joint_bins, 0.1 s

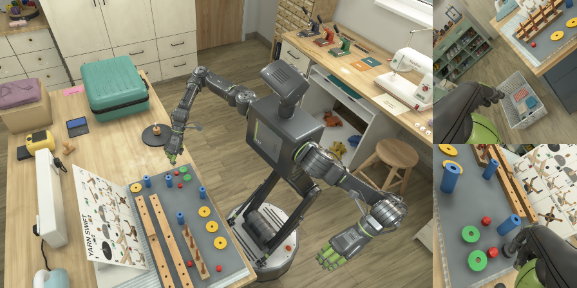R joints 79 84 -87 126 79 -49 10, 395 -279 72, -1 -1 -100, 82 58 -1, 30, tips 16 16 107, 16 79 108, 6 44 74, -10 40 66, -21 39 60. L joints 126 129 -81 127 101 -97 -9, 200 474 206, 0 1 -100, -98 17 0, 96, tips 15 12 123, 21 -106 124, 4 -106 125, -13 -107 122, -28 -104 102. Torso joints 457. Base. Camera 752 596 1150, -38 -58 -72, -83 55 0

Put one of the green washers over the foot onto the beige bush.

125 117 128 128 125 129 129 79 128 128 128 128 128 128 128 128 128 128 128 128 128 128 128 128 128 128 128 128 128 128 255 128 128 128 128 128 128 128 128 128 128 128 128 128 128 128 128 128 128 128
